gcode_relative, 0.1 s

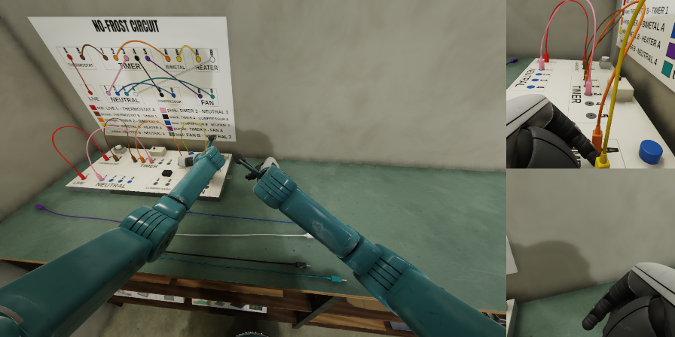R 551 47 144, 41 58 -71, 82 -57 1, 14, tips 15 26 124, 15 67 125, 6 43 74. L 692 330 50, 68 21 -70, 26 -96 -3, 1, tips 16 -36 124, 17 -60 126, 7 -45 63. Base. Camera 146 8 525, 74 7 -66, 10 -100 0

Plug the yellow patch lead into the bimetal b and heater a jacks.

T1 G91 G1 X0.0 Y0.0 Z0.0 A0.0 B0.0 C0.0 S14.2
T2 G91 G1 X0.0 Y0.0 Z0.0 A0.0 B0.0 C0.0 S2.4
T2 M100 (thumb) -0.1 1.2 0.1
T2 M100 (index) 0.0 -1.4 0.2
